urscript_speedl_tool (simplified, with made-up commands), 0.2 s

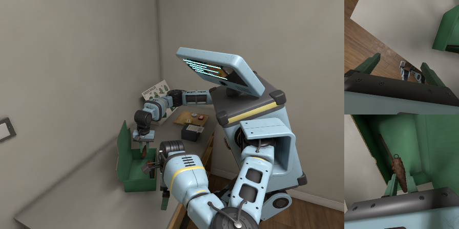R -170 636 843, -6 100 0, -100 -6 1, 22. L -44 596 514, -16 99 0, -2 0 100, 110. Base. Camera 754, -1 44 90, 100 2 0

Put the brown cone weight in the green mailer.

right: speedl(in_tool([0.236, 0.005, 0.004, -0.03, -0.03, -0.07]), a=5)
right: rq_move(224)
left: speedl(in_tool([0.000, 0.000, 0.000, 0.00, 0.00, 0.00]), a=5)
left: rq_move(1)
set_base([0.000, 0.000, 0.00])
